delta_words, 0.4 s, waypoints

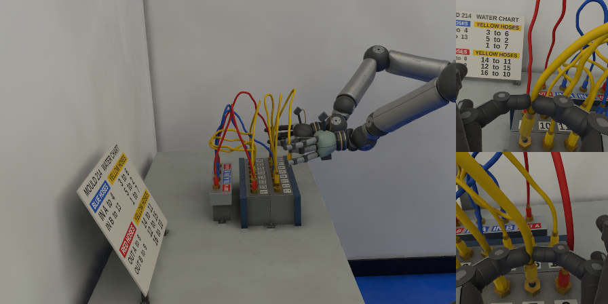R 123 544 1847, -98 21 1, 1 -1 100, 0, tips 0 -10 128, 23 77 145, 0 7 129, -23 78 145. L 152 486 1581, -100 8 2, 2 0 100, 0, tips 0 9 127, 23 -78 145, 0 -8 130, -23 -78 145. Base. Camera 726, -2 30 95, 100 5 0

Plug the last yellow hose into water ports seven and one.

R down 9 away 1t500516489i500500500m500475481r500500500 L right 0 tipaway 0t500485490i500500500m500526479r500500500 B500500500
